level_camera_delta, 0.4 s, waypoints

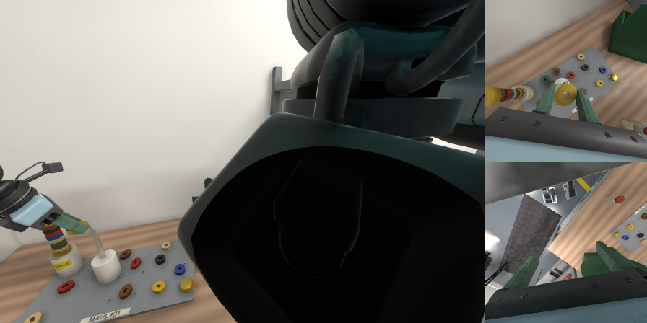R 56 149 88, 0 100 0, -93 0 36, 110. L -429 298 338, 26 87 43, 86 -1 -50, 38. Base. Camera 523, 0 34 94, 100 0 0

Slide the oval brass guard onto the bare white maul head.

R500500501 L510503520501503500488
